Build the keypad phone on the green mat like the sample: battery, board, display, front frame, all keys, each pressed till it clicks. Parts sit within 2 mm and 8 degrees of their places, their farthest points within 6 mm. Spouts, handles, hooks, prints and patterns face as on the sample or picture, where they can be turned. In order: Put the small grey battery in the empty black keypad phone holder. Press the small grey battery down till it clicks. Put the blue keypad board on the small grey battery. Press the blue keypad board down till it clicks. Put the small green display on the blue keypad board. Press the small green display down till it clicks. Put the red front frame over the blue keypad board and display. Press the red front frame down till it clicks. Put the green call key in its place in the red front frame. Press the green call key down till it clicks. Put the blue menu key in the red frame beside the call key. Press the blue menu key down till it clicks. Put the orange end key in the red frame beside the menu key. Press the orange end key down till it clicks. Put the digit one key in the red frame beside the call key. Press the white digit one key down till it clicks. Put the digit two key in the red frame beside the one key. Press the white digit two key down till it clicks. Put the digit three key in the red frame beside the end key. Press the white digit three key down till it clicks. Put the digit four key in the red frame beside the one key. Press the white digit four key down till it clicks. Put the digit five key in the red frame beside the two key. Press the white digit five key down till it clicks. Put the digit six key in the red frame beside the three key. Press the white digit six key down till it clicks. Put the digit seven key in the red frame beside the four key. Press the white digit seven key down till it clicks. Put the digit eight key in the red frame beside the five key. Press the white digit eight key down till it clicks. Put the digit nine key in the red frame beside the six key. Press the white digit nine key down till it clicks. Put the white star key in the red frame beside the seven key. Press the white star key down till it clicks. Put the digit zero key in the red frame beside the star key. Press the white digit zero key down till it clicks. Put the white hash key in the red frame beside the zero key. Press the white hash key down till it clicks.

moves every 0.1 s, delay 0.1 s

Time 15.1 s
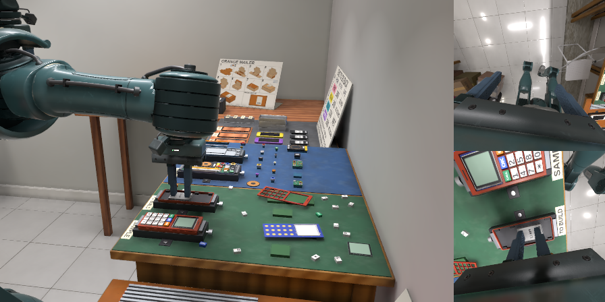C520 R474604451500600500401500516021e487534378 L359546510500600500589500454110e287504527

R500505501
hold
R500506500
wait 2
R500507500
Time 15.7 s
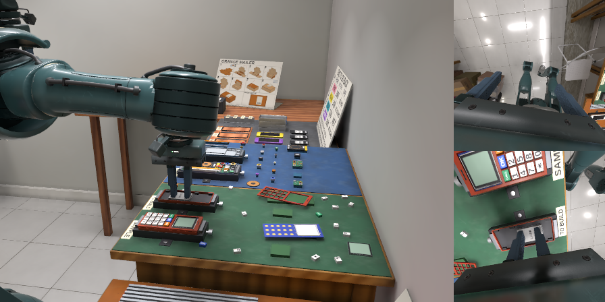C520 R474604451500600500401500516021e487534378 L359546510500600500589500454110e287504527

R500509500
R500511500
R500513500
R500514501
R500515501
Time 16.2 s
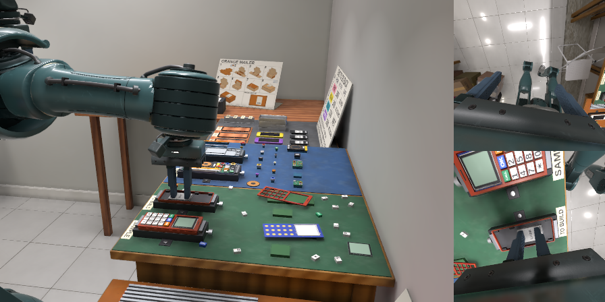C520 R474605451500600500401500516021e487534378 L359546510500600500589500454110e287504527

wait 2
R500509500
R501502499
R505494498500503500500
R512486495500508500500
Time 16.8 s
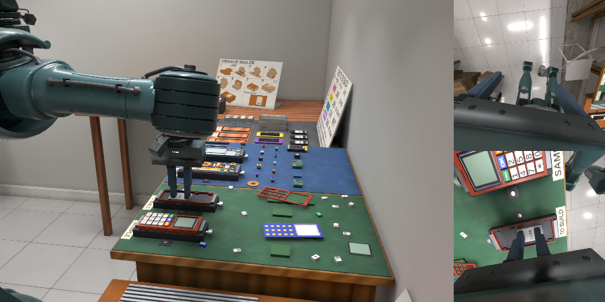C520 R474605451500600500401500516021e487534378 L359546510500600500589500454110e287504527

R522487489501515500500
R532494483501523500539
R543499478500531500500
R550500474499536500500
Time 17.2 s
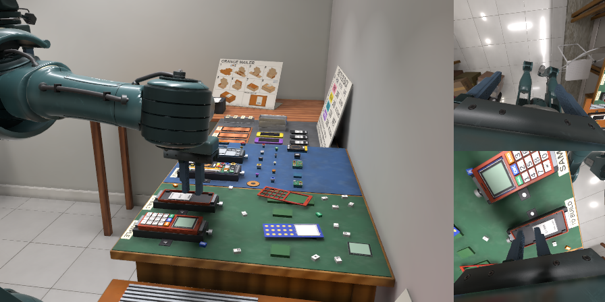C520 R483600446500600500407500537026e484536371 L359546510500600500589500454110e287504527

R553500473500538499500e489508485
R553501473500538499500
R553501473500538500500
R552501473499537500500
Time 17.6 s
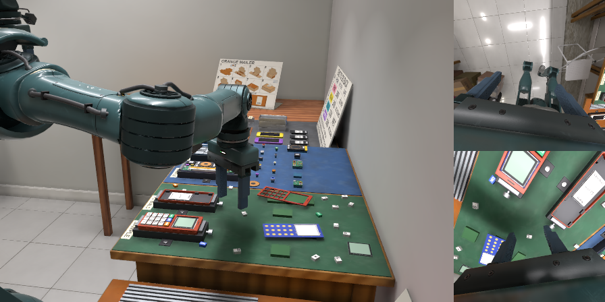C520 R506600434500600501442500582060e479538364 L359546510500600500589500454110e287504527

R546504476499533499500
R539507480500527499500
R527508486500519499500
R516508492499512499500
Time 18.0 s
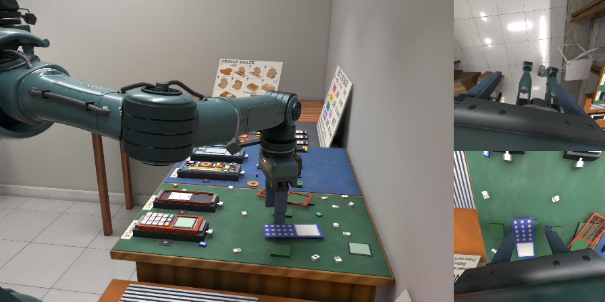C520 R527602424500600501489499599060e480537365 L359546510500600500589500454110e287504527

R507506497
R502503500500501500500
hold
R500501500
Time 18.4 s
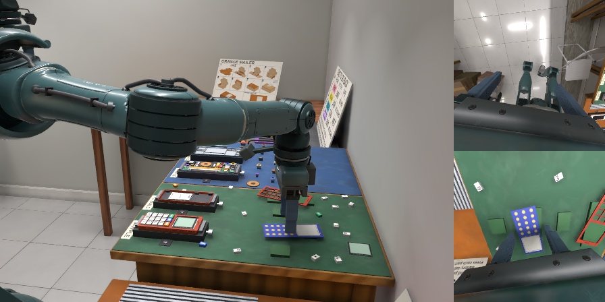C520 R531604422500600500500500600060e481537366 L359546510500600500589500454110e287504527

hold
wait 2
R500503500
R500506499
R500507498
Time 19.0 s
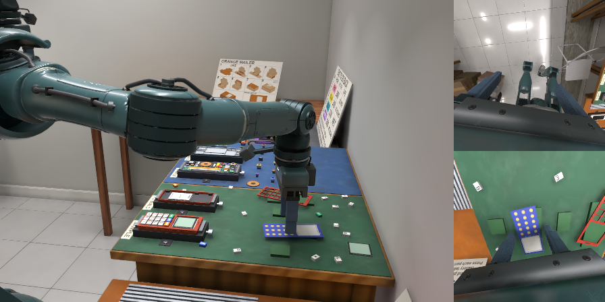C520 R531604422500600500500500600060e481537366 L359546510500600500589500454110e287504527

R499508498
R499507499
R500504500
hold
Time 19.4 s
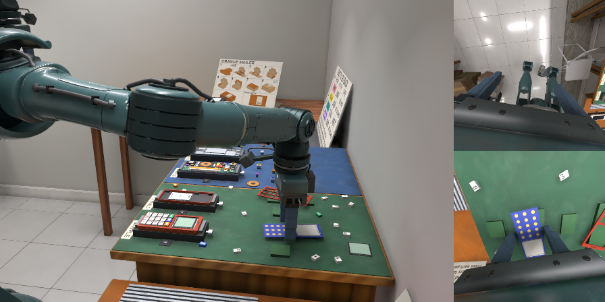C520 R531608421500600500500500600060e481537366 L359546510500600500589500454110e287504527

hold
R500500500500500500487
hold
hold
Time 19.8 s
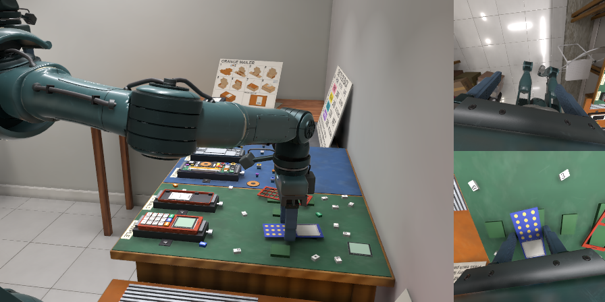C520 R531608421500600500500500600051e481537367 L359546510500600500589500454110e287504527

hold
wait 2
R499494501
R496486503e497504497
R486480508500501500500
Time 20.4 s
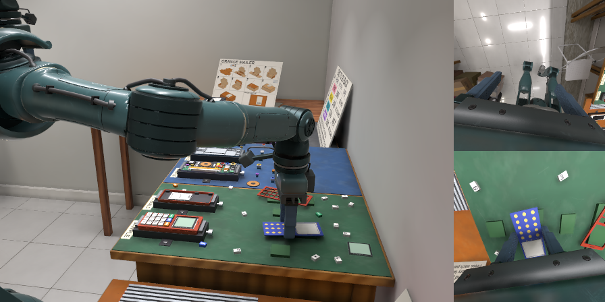C520 R531607421500600500500500600050e481537366 L359546510500600500589500454110e287504527

R475479514500502500500
R462486520500503500500
R452494526500504500500
R447498529500504500500
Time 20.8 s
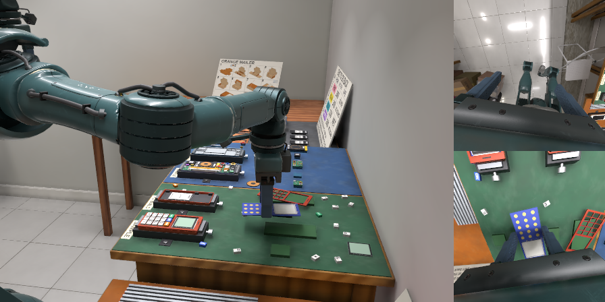C520 R517599428500600500503500600050e479538363 L359546510500600500589500454110e287504527

R445500530500504501500e503502505
R443500531501504501500e507500510
R444500530501505501500
R449501526500504501500
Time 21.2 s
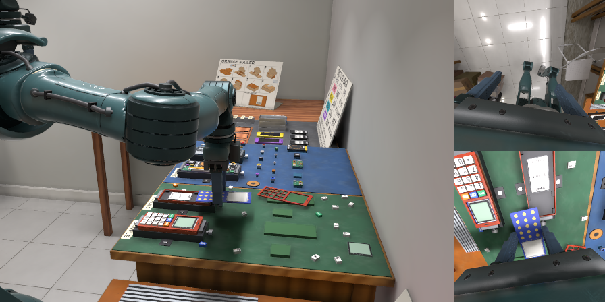C520 R493599441501600500510500600050e481538366 L359546510500600500589500454110e287504527

R457501523500503501500
R470503517500503501500
R481505510
R491505504
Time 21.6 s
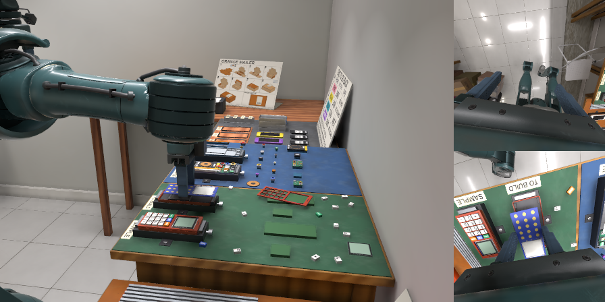C520 R477600450500600499515500599050e486535375 L359546510500600500589500454110e287504527

R498503501
hold
R500501500
hold
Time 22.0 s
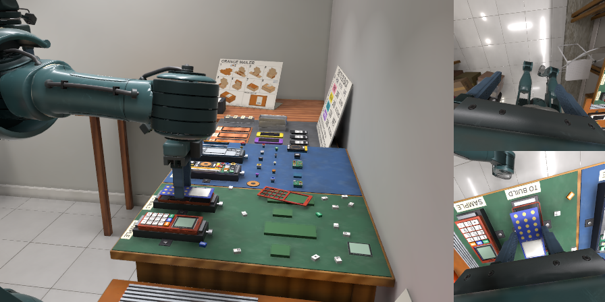C520 R476601450500600500515500599050e486534376 L359546510500600500589500454110e287504527

hold
hold
R499502502
R498504504
R498505503
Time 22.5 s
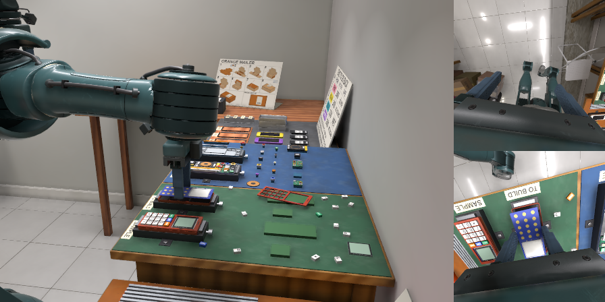C520 R475602451500600500515500599050e487534377 L359546510500600500589500454110e287504527

R499505502
R499504501
R500503500
R500502500
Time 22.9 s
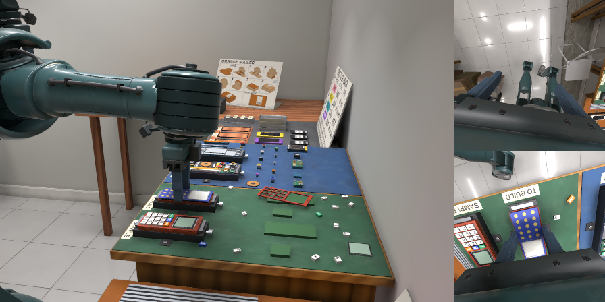C520 R475604451500600500515500599050e487534379 L359546510500600500589500454110e287504527

hold
hold
R500500500500500500506
hold
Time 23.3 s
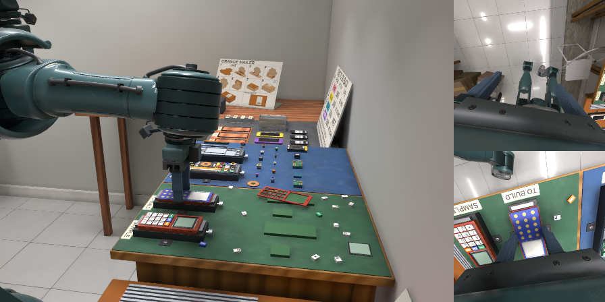C520 R475604451500600500515500599050e487534379 L359546510500600500589500454110e287504527

hold
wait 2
R500497500
R500495500
R500496500
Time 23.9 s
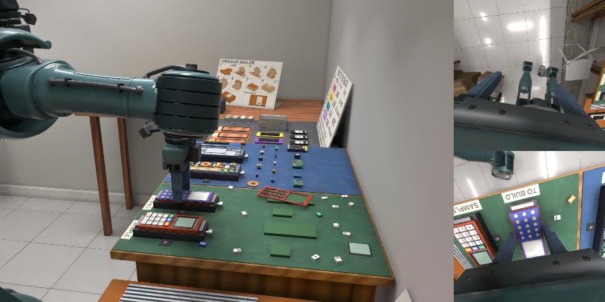C520 R475604451500600500515500599056e487534379 L359546510500600500589500454110e287504527

hold
hold
R500500500500501500467
hold
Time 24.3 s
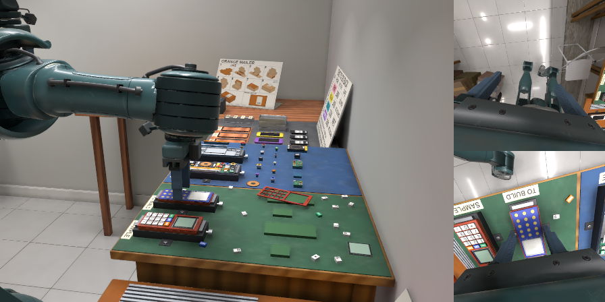C520 R475603451500600500515500599056e487534378 L359546510500600500589500454110e287504527

hold
hold
hold
hold
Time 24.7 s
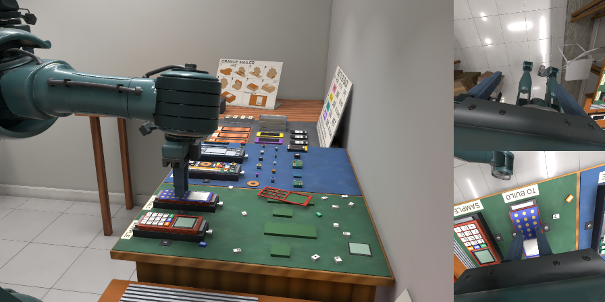C520 R475603451500600500516500599026e487534378 L359546510500600500589500454110e287504527

hold
R500502500
R500504500
R500506500
R500506500
